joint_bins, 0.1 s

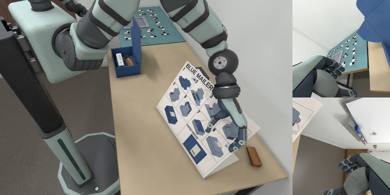R joints 159 32 -32 104 55 -14 0, 251 -620 1092, -49 0 -87, 14 -99 -8, 60, tips 13 3 105, 18 75 106, 3 75 105, -11 76 102. L joints 157 33 -42 132 -27 28 -46, 408 420 1016, 20 4 -98, -96 -21 -21, 45, tips 13 -11 105, 17 -69 106, 3 -68 106, -10 -69 102. Torso joints 801. Base. Camera -76 -690 1511, 45 54 -71, 77 -63 1

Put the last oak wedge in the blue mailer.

129 128 128 129 128 128 128 189 128 128 128 128 128 128 128 128 128 128 128 128 128 128 127 128 128 128 127 144 128 128 128 128 128 128 128 128 128 128 128 128 128 137 109 134
